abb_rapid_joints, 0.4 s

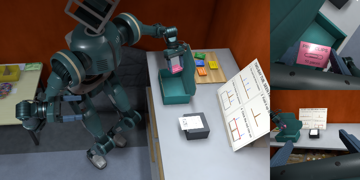R joints -11 40 70 131 -53 85 -35, 280 -339 1154, 63 77 -11, 78 -60 18, 110. L joints -3 58 19 142 -108 95 22, 353 295 964, 45 -22 -86, -32 -94 7, 69. Torso joints 363. Base. Camera 873 -684 1972, -44 51 -74, 76 65 0
T_ROB_R: MoveAbsJ [-11.0,40.1,69.6,130.7,-53.3,85.4,-35.4], vmax, fine, tool0;
T_ROB_R: g_MoveTo 110.0;
T_ROB_L: MoveAbsJ [-2.9,58.0,19.3,142.1,-108.4,94.8,22.0], vmax, fine, tool0;
T_ROB_L: g_MoveTo 69.2;
Set_torso [362.8];
Set_base [0.0,0.0,0.0];

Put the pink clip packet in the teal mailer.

T_ROB_L: MoveAbsJ [-6.6,58.0,10.5,142.4,-120.6,93.0,25.2], vmax, fine, tool0;
T_ROB_L: g_MoveTo 64.3;
